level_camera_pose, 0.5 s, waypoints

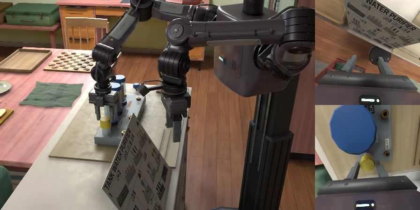R -220 797 1328, 0 100 0, 97 0 -26, 48. L 42 583 900, 0 100 0, -21 0 98, 66. Base. Camera 922, 0 49 87, 100 0 0
R445699582500600500597500474048 L510646475500600500479500598066 B500500500

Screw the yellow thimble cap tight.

R445699582500600500594500467042 L510646475500600501479499598066
